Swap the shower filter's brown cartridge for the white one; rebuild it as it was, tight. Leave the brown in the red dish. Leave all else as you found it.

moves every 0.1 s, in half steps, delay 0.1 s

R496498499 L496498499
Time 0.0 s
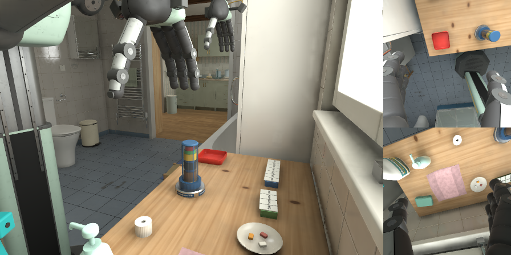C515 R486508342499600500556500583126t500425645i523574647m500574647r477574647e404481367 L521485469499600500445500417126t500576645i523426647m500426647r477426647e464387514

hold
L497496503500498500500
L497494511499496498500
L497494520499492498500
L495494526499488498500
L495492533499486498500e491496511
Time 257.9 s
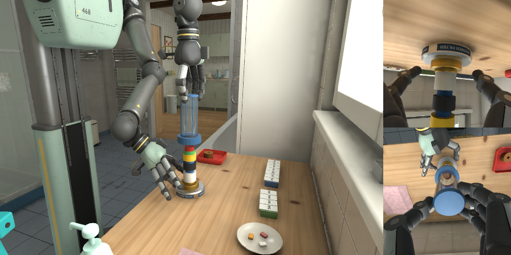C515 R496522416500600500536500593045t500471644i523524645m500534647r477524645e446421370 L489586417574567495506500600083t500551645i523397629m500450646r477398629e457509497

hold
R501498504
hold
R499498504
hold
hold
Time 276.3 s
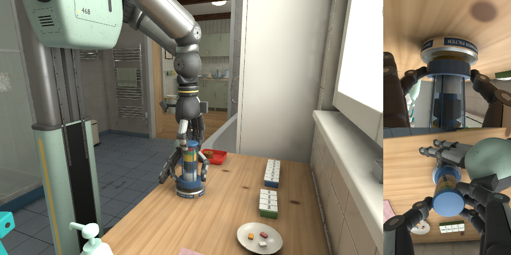C515 R496559416501600500536499593044t500471643i523522645m500533646r477523645e452443375 L495587419499570429600500499065t500545645i523412641m500462646r477414642e493487528

L511500495502580499500e491472388
L509500495502570499500
L507500496500556500500
L505500496500542500500
L503498497499526498500
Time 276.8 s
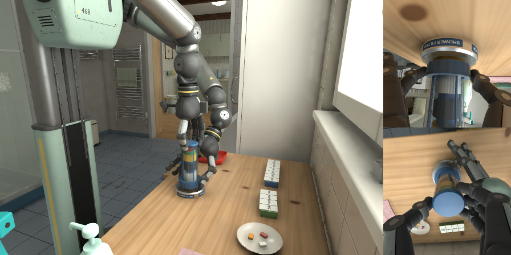C515 R496559416501600501536499593044t500471643i523522645m500533646r477523645e452443375 L497587419452570447575500433065t500544645i523413641m500462646r477418644e490481501

L501498498
hold
hold
L501500498500504500500t500491500i500499500m500515498
L501500498500506500500t500499500m500502500
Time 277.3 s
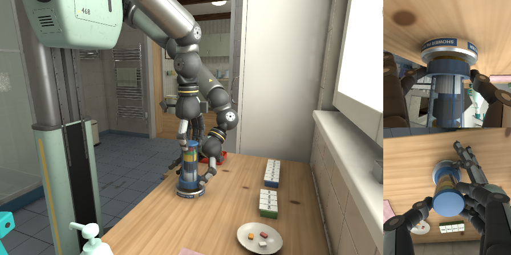C515 R496559416501600500536499593044t500471643i523522645m500533646r477523645e452443375 L497587419447570453567500425065t500544645i523413641m500462646r477418644e484484494

L499498498499504498500t500501500m500500501
L498500501499498498500m500501500
L499502502500486500500t500502500i500501501m500501500
L495502504500472500500t500502500i500502502m500501500
L493498504500456500500t500506500i500501501m500497500e553496599
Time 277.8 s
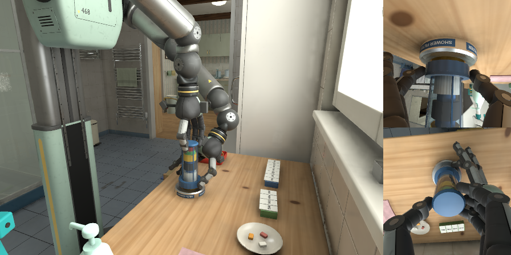C515 R496559416501600501536499593044t500471643i523522645m500533646r477523645e452443375 L497588418448571452568500426069t500545645i523412641m500458647r477418644e484484494

L493496504500444500500t500509500i500493495m500491500r500490494e532522622
L493496504500434500500t500506500i500488491m500491500r500488492
L492496500499420498500t500503500i500491493m500494500r500488492
L489496499499408498500t500499500r500490493
L489498497498404499500t500499500r500490492
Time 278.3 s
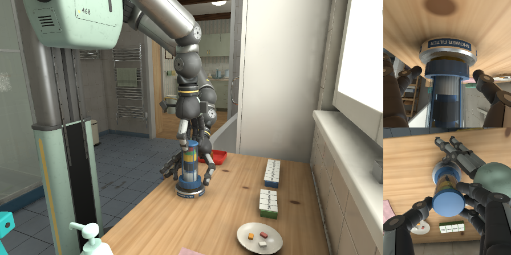C515 R496559416501600500536499593044t500471643i523522645m500533646r477523645e452443375 L496588419482571432597500474085t500552645i523407637m500450647r477408637e491490526

L488500495498402499500i500490491
L489500493498402501500e431566492
L487500491498400501500e426562455
L489502491499404498500m500501500r500499499e425550418
L484504490500404500500i500494494e424538385
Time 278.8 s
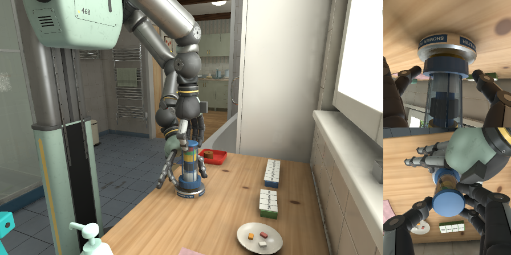C515 R496559416501600500536499593044t500471643i523522645m500533646r477523645e452443375 L496587418542571443580500560084t500551645i523402633m500450647r477398630e474507532

L488500489500410500500i500496496e429518369
L488500489499420498500e440498368
L493498490501438498500e451488392
L497496490501458498500
L499496496500480500500
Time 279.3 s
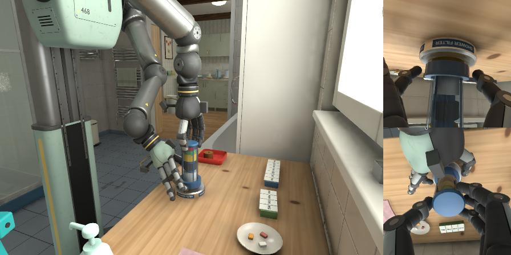C515 R496559416501600501536499593044t500471643i523522645m500533646r477523645e452443375 L494587417570571490515500599083t500551645i523402633m500451647r477398629e457511503

Li500496496
hold
hold
hold
Li500496496e510494499
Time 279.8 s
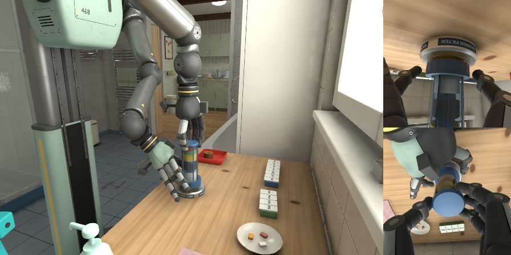C515 R496559416501600501536499593044t500471643i523522645m500533646r477523645e452443375 L494587416570571496506500600083t500551645i523402633m500451647r477398629e455510498

Le521490500
Le523490501
L501500502500498500500t500498500i500495496m500501500e518492499
L500498500500490500500t500495500m500505500e502494485
L499498498500484500500t500491500m500508500
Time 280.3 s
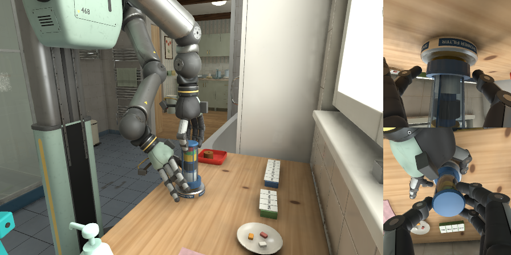C515 R496559416501600501536499593044t500471643i523522645m500533646r477523645e452443375 L494587416571571497505500600083t500551645i523402633m500451647r477398629e459508498

L498500501500486500500t500494500m500505500
Lt500493500i500499499m500511499r500502502
L501498502t500483498i500502502m500527495r500506505
L502498501500504500500t500471494i500505505m500543487
L503498503500518500500t500468493i500508506m500544485r500506505
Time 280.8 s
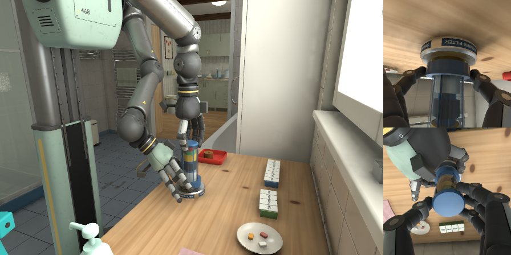C515 R496559416501600501536499593044t500471643i523522645m500533646r477523645e452443375 L494587416571571503497500600066t500544645i523399631m500460646r477399631e457507494

L504498505500536500500t500466492i500507506m500544484r500506505
L504498507500558500500t500470494i500507505m500538488r500507505
L507498508498578501500t500474495i500507504m500533491r500507505
L511498509500592500500t500477496i500507504m500529493
L512498507500598500500t500480497i500506504m500526494r500506504
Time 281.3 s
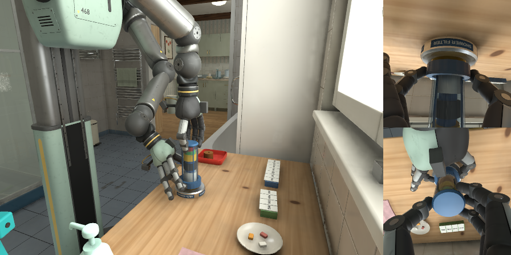C515 R496559416501600501536499593044t500471643i523522645m500533646r477523645e452443375 L494587417566571474537500593064t500544645i523410639m500462646r477409639e469507511

L514498504500602500500t500481497i500507504m500524495e582442584
L513498502500600500500t500482498e576432550
L515498502500602500500i500503501m500524496e567428522
L514500498500600500500t500481498i500502501m500525495e554432486
L513500496500602500500i500502501e543436448
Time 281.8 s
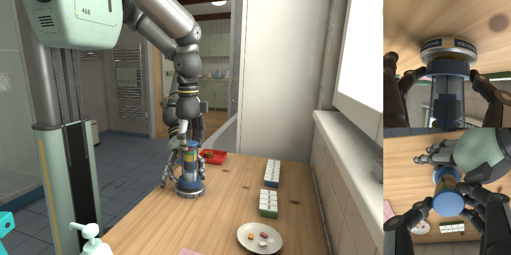C515 R496559416501600500536499593044t500471643i523522645m500533646r477523645e452443375 L495587419520571432596499527065t500543645i523419644m500461646r477415642e489493530

L511500495501598502500
L509500495501588502500
L507502494502576499500
L505502494502564499500
L503502497502550499500
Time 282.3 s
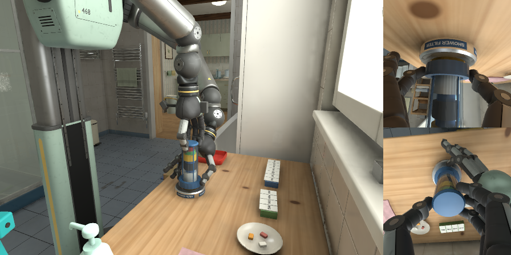C515 R496559416501600500536499593044t500471643i523522645m500533646r477523645e452443375 L497588419461570440584500446065t500542645i523420645m500460646r477415642e493481509

L501500496500534500500
L499498498499518498500
hold
hold
L498500501500504500500t500486498i500501500m500522496
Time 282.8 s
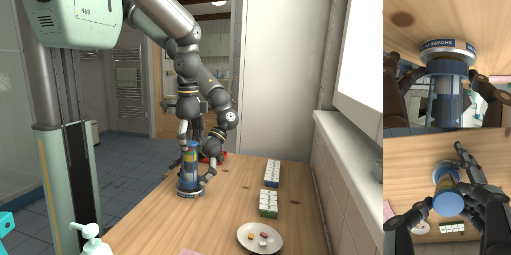C515 R496559416501600501536499593044t500471643i523522645m500533646r477523645e452443375 L498587418447571453567500425065t500542645i523420645m500459646r477415642e484484493

L498500501500506500500t500495500m500509500
L496498499500506500500t500501500i500499500m500500501
L496500501500500500500i500499500m500499500
L495502504500486500500t500501500
L493500504500472500500t500501500
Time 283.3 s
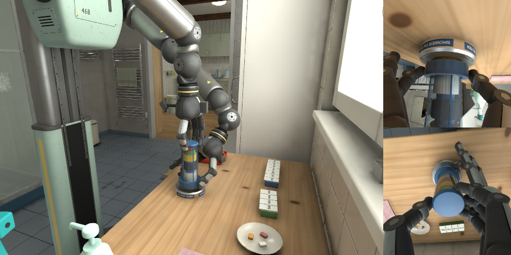C515 R496559416501600501536499593044t500471643i523522645m500533646r477523645e452443375 L498587418446571455564500423068t500543645i523420645m500457647r477415642e480486490

L493498506500458500500t500502500m500498500e553494595
L493498506500444500500t500506500i500494496m500495500r500495497e534522619
L493496504500436500500t500508500i500488493m500493500r500491494e513538628
L492496502499422498500t500508500i500483489r500488491
L491496498498410499500t500504500i500485490m500497500r500492494
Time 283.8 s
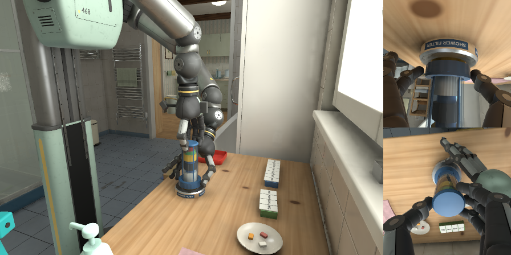C515 R496559416501600501536499593044t500471643i523522645m500533646r477523645e452443375 L497588418466571438588500452075t500547645i523418643m500454646r477413641e492487518

L491496497498404499500t500501500i500488491r500494495
L488500495498400501500r500494496
L490500495498404501500i500496496
L488502493500404500500i500498498e427560459
L487502491499402498500r500494494e428550419
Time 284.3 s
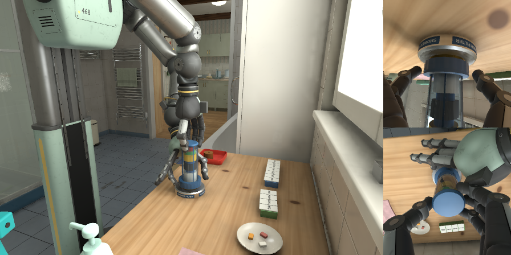C515 R496559416501600500536499593044t500471643i523522645m500533646r477523645e452443375 L496587418530571436590500543083t500551645i523399631m500451646r477404635e478504535

L486502489499404498500e427536388
L488502487500408500500e428518369
L490498486500416500500r500497498e433500366
L491496490499436498500r500499500e448490388
L496496493501456498500e461486420
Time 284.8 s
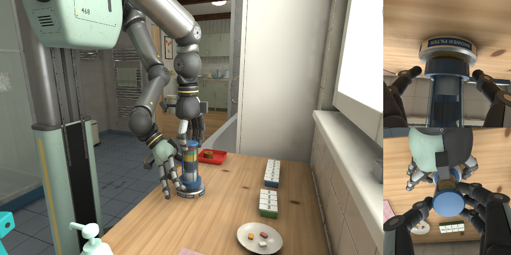C515 R496559416501600501536499593044t500471643i523522645m500533646r477523645e452443375 L495587417567572482526501597083t500551645i523398629m500451646r477398629e459512508

L499498496501478498500r500501501
L499498498
hold
hold
hold
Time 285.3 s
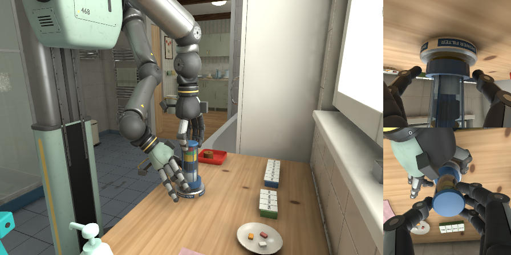C515 R496559416501600501536499593044t500471643i523522645m500533646r477523645e452443375 L494587416571571496506500600083t500551645i523398629m500451646r477398630e454510498

Le511496501
Le520492503
Le522490504
L502500501498498501500t500499500m500502500e521492500
L500498500498490501500t500495500m500505500e505494488
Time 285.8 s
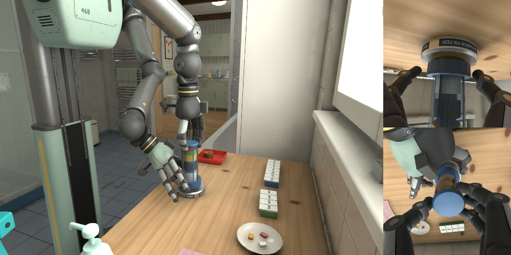C515 R496559416501600501536499593044t500471643i523522645m500533646r477523645e452443375 L494587416571570496506500600083t500551645i523398629m500451646r477398630e458508498

L500498500500484500500t500492500m500509500
L498498499501486502500t500490500m500505500
Lt500492500m500505500
Lt500502500m500503500
L501498502500502500500t500493500i500503503m500518498r500501501
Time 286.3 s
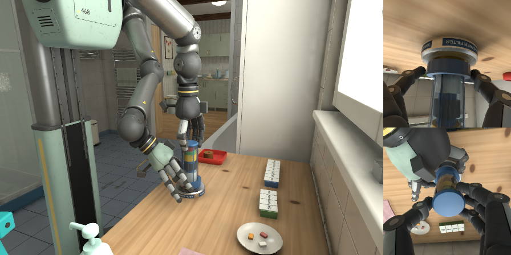C515 R496559416501600501536499593044t500471643i523522645m500533646r477523645e452443375 L494587416571571502497500600071t500546645i523398629m500457646r477398630e457507495

L502498501500516500500t500480498i500506505m500534492r500504504
L503500503499534498500t500468493m500547483r500507506
L505500509499556498500i500506505m500542485r500508506
L507500510500576500500t500468493i500506505r500507505
L510500512500590500500t500472495i500507505m500536489r500506505
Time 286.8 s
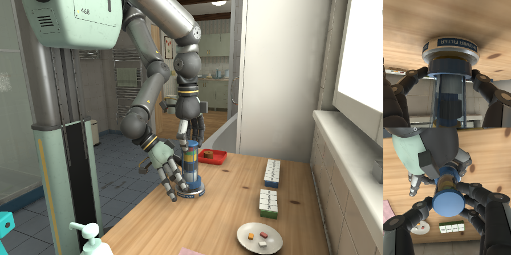C515 R496559416501600501536499593044t500471643i523522645m500533646r477523645e452444375 L494587416570570486521500598064t500545645i523403634m500464646r477403634e464508504

L511500509500598500500t500476496m500532491r500507504
L514500506500600500500t500479497i500504503m500529493r500507504e580446587
L516498506500602500500t500481497i500505503m500526494r500506504e578432558
L516500504500598500500t500482498i500505503m500525495r500507504e568428524
L516500499500600500500i500502501r500506503
